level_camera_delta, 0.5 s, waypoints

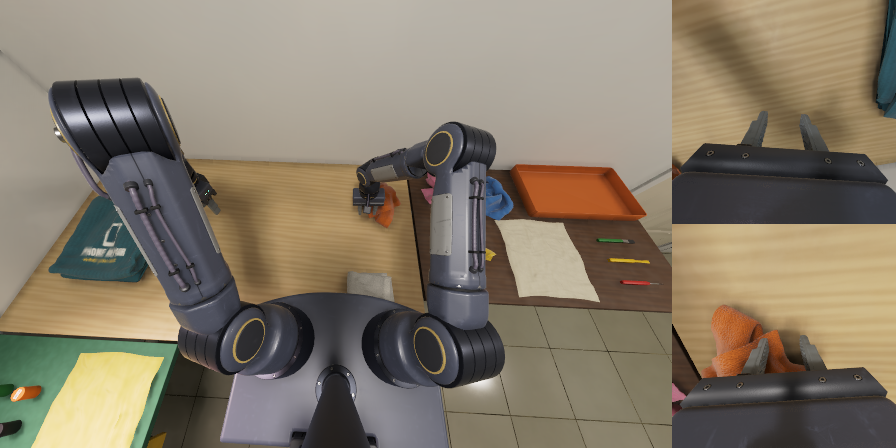R 123 754 484, 7 100 0, -100 7 5, 44. L -404 604 402, 0 100 0, -92 0 38, 46. Base. Head 3 60. Camera 1545, 0 87 49, 100 0 0

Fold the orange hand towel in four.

R521501502500500500500 L500500500 B500500500 E501500
